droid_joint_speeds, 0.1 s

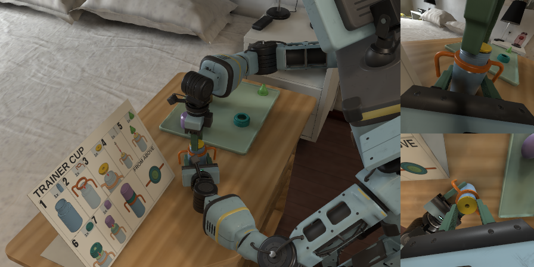R joints 104 9 -75 73 74 -98 66, 562 -22 124, 1 0 -100, -8 -100 0, 44. L joints 71 27 -68 80 133 -24 94, 564 -30 48, 29 -94 -18, -96 -29 0, 59. Torso joints 410. Base. Camera 383 963 996, 13 -76 -64, -99 -17 0

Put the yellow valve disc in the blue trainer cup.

[0.00, 0.00, 0.00, 0.00, 0.00, 0.00, 0.00, 0.49, 0.00, 0.00, 0.00, 0.00, 0.00, 0.00, 0.00, 0.56, 0.000, 0.000, 0.000, 0.00]
